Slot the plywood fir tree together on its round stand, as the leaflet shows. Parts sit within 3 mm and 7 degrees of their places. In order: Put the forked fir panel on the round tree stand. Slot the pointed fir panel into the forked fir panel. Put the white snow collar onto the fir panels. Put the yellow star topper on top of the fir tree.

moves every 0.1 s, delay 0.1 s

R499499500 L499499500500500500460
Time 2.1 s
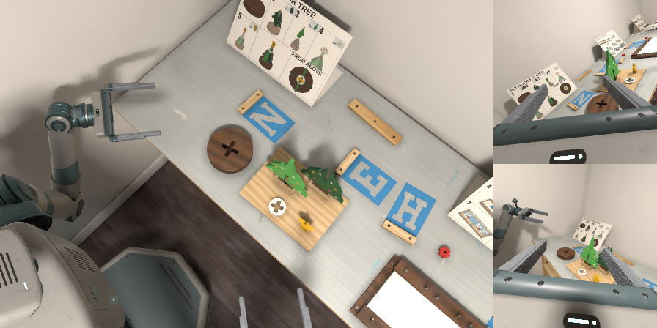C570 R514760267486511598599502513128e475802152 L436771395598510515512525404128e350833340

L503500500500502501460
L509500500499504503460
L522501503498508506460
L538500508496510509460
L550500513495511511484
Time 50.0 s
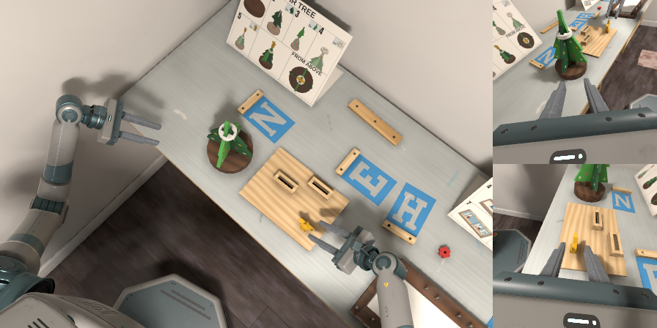C570 R552822317442565550565500576044e577749204 L431802388582557495494500400042e346815330

R484515512
R481518515
R481518514
R484515512
R490509507
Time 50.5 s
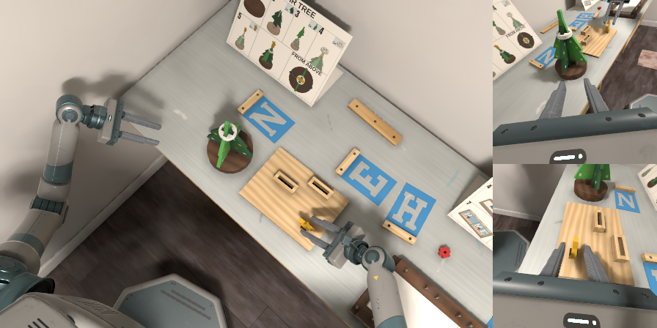C570 R546828322442564550565500576044e576753210 L431802388582557495494500400042e346815330

hold
hold
R499499499500500500460
R499499499500500500460
R499499499500500500460
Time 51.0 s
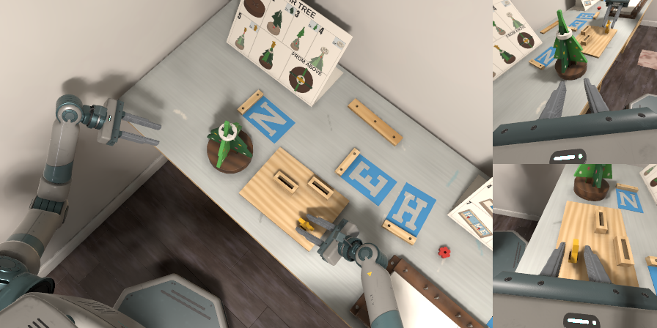C570 R544831324442565550565500576042e576754212 L431802388582557495494500400042e346815330

R499498500500500500488
hold
hold
R499488499
R498475500e503487499
R492460507500499500500e504481503
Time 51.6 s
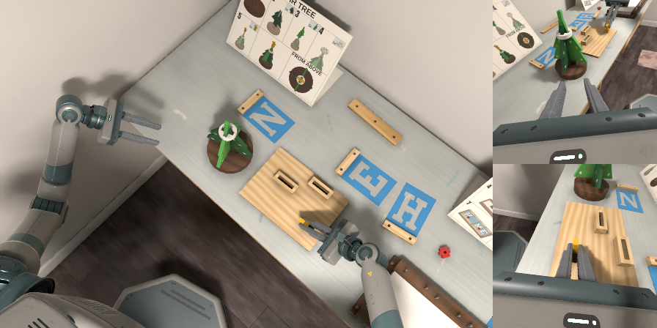C570 R544829324442564550565500576011e576753211 L431802388582557495494500400042e346815330

R484451515500497500500e504479512
R475449524500496500500
R469450532500496500500
R464453536500496500500
R462454539500496500500
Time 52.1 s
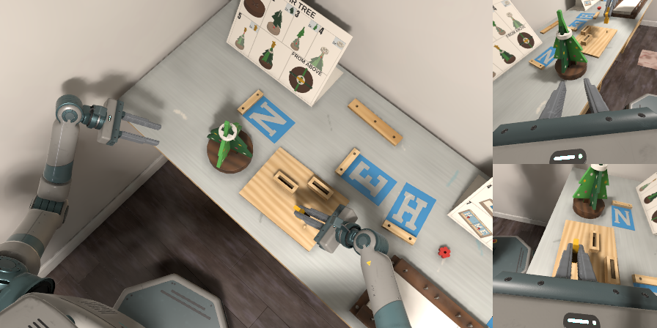C570 R536809333440565547562500578011e578745220 L431802388582557495494500400042e346815330

R461456540501496500500
R460458541501496500500
R460460541501496500500e491485550
R460460542500496500500e488483553
R459461542500496500500e485480555
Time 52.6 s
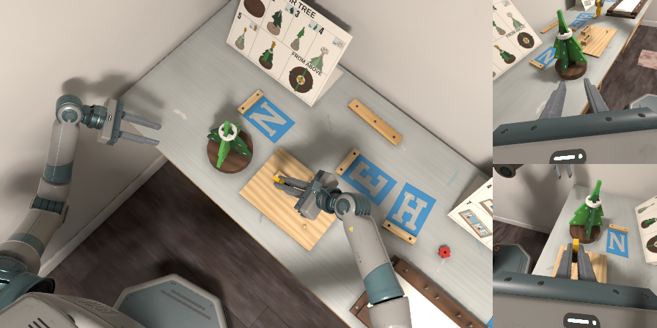C570 R521793349437564544557500582011e576740235 L431802388582557495494500400042e346815330

R458462542500496500500e482481555
R458463543501497500500e479484554
R459464543501497500500e476485554
R458465543501496500500
R458468544501496500500
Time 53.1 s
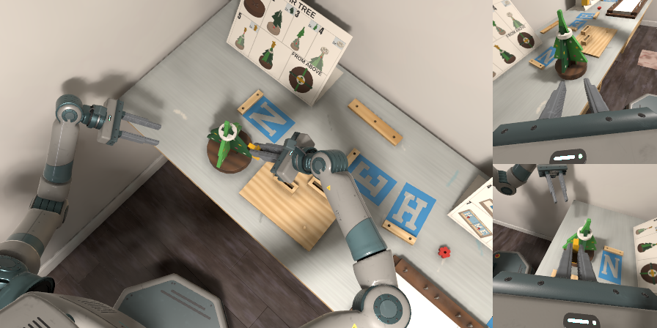C570 R503777368435564540552500585011e568732258 L431802388582557495494500400042e346815330

R457472545501496500500
R458479543500496500500
R465492534500497500500
R476504524501498500500
R488508512
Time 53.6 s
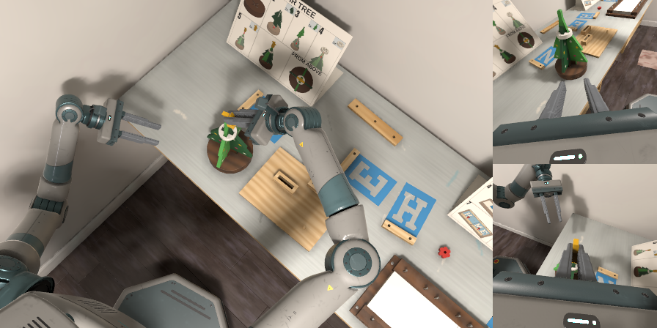C570 R485766387432564535546501589011e554727281 L431802388582557495494500400042e346815330

hold
R500501499
hold
hold
hold
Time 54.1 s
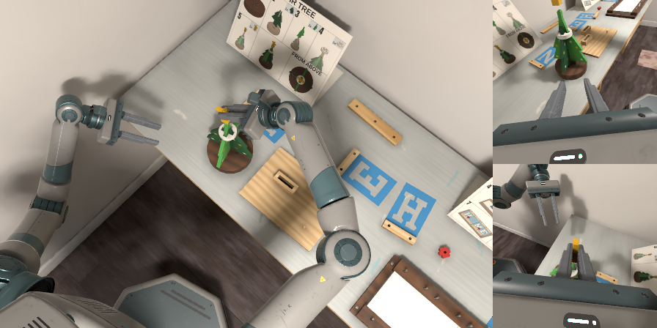C570 R482769391432564535546500589011e551729284 L431802388582557495494500400042e346815330

hold
hold
R501498498
hold
hold
R500499498
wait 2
R500500498499499499500
hold
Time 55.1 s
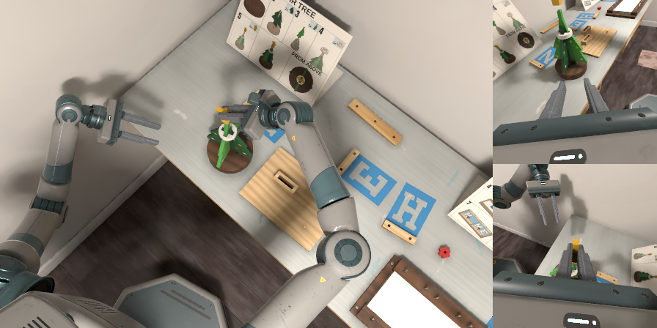C570 R482769391432564535546500589011e551729284 L431802388582557495494500400042e346815330

R500502498
R500504498
R500506498
R500506498
R500506498
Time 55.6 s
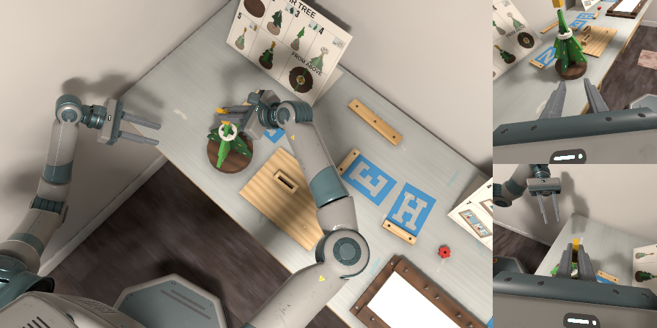C570 R482770390432565534545500589011e551729285 L431802388582557495494500400042e346815330

R500506498
R500505499
R500505499
R500506499
R500506498
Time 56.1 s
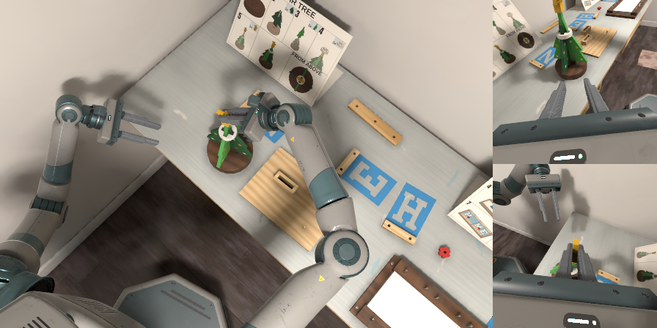C570 R483773390432565534545500589011e551731285 L431802388582557495494500400042e346815330

R500506498
R500506498
R500506499
R500505499
hold
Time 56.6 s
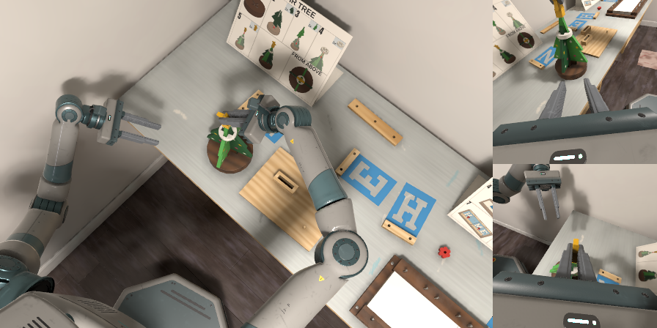C570 R483777390432565534545500589011e551733285 L431802388582557495494500400042e346815330

hold
R500499498
hold
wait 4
R500499499500500500533
hold
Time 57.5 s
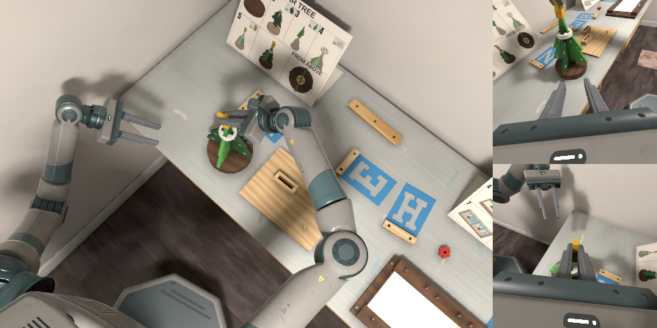C570 R482777390432565534545500589011e551733285 L431802388582557495494500400042e346815330

hold
hold
R502497497
R508491494
R517483490
R527473486
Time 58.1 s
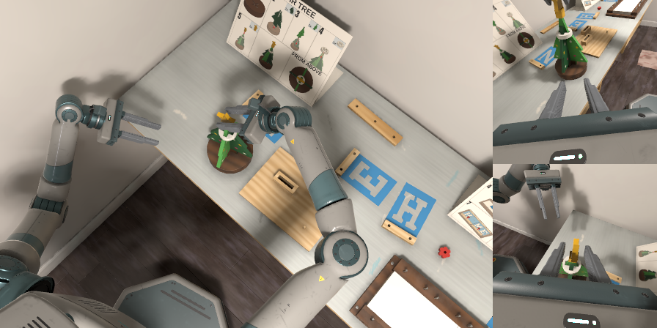C570 R483776390432565534545500589044e551733284 L431802388582557495494500400042e346815330

R534466481500500500540
R538461479500499500540
R539458479500499500540
R537456480500500500526
R532456483
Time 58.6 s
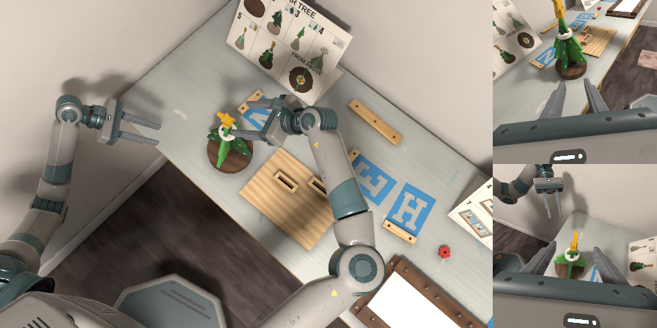C570 R497762383432565534545500589084e558726276 L431802388582557495494500400042e346815330

R525463486
R518472490
R509485494
R503492497
hold
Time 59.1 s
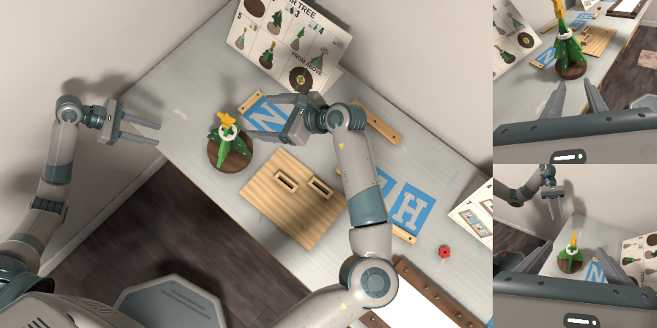C570 R508748378432565534545500589100e561720271 L431802388582557495494500400042e346815330

hold
hold
hold
hold
hold
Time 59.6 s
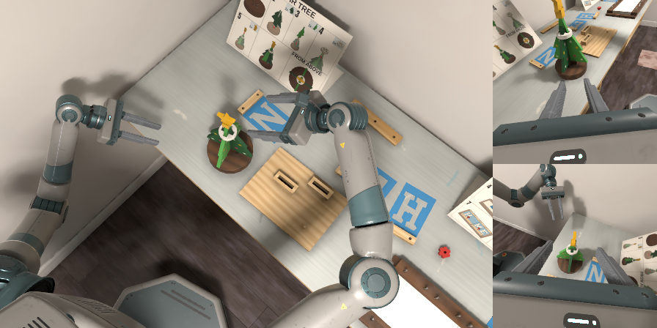C570 R508747377432565534545500589100e561720271 L431802388582557495494500400042e346815330

hold
hold
hold
hold
hold
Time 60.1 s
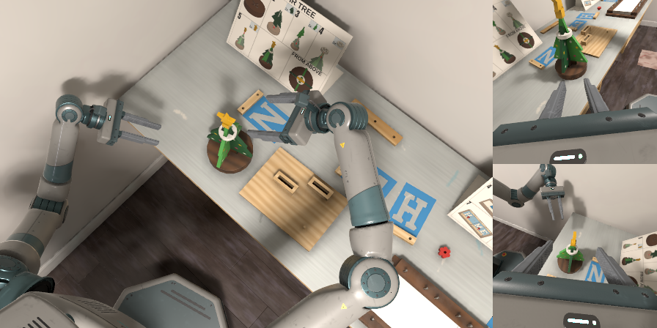C570 R508747378432565534545500589100e561720271 L431802388582557495494500400042e346815330

done
